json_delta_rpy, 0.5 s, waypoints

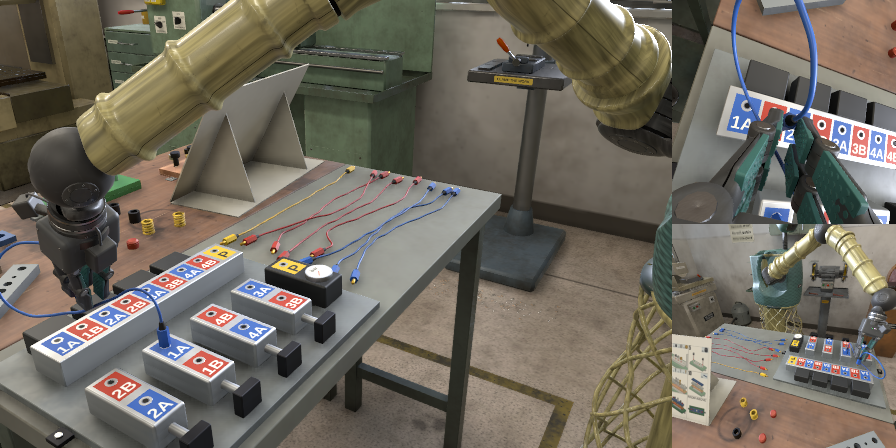R 873 -580 141, -4 -48 -88, -95 -25 18, 14. Camera 1036 171 548, -57 -71 -42, -77 63 -1

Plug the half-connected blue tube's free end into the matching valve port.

{"arm": {"position": {"x": 40.3, "y": -8.8, "z": -25.2}, "rotation": {"roll": -2.0, "pitch": -0.4, "yaw": -2.1}, "grip": 0.00}}
